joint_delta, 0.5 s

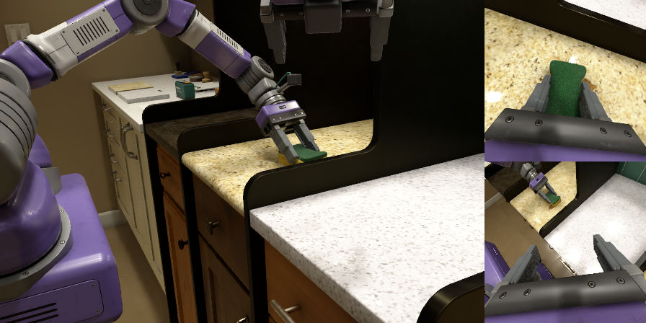R joints 14 -4 -12 109 33 63 83, 403 -267 278, 44 61 -66, 80 -60 -1, 94. L joints 5 55 -9 73 42 57 63, 590 103 27, 12 -72 -68, -99 -17 0, 50. Torso joints 247. Camera 104 -705 318, 37 88 -31, 91 -41 -6

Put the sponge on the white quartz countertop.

R500500500500500500501500 L506408526707535397422498
